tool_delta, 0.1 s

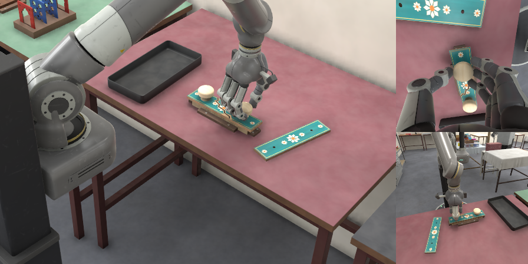R 167 1111 1497, 0 100 0, -80 0 -59, 43, tips 0 -32 176, 30 27 177, 0 35 179, -30 26 177. Base. Camera 1988, 2 63 78, 100 -3 0

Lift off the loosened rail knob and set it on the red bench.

R500500500500500500485t500503499i500501500m500493498r500502500 B500500500
